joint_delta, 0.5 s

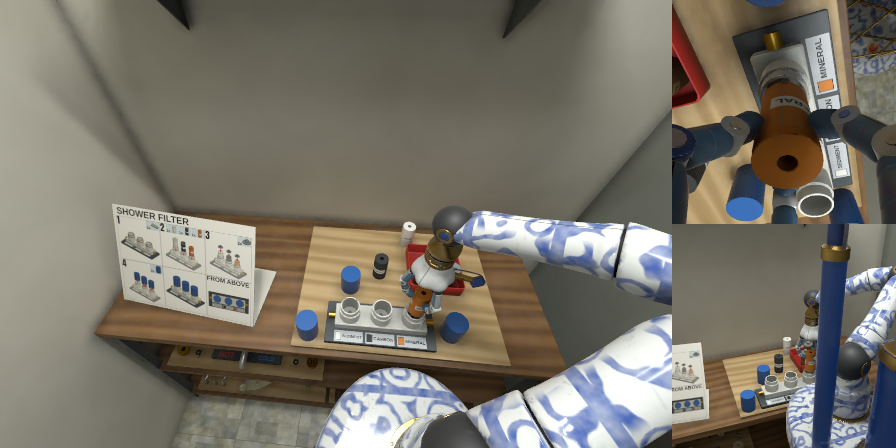R joints 70 55 86 130 -63 65 -81, 393 -23 178, 0 1 -100, -70 72 1, 34, tips 0 -23 146, 22 13 146, -22 13 146. Torso joints 556. Base. Head 5 47. Camera 19 157 820, 68 5 -73, 8 -100 0

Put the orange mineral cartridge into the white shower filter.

R488505476505481484515485t500514494i481490491m517491492
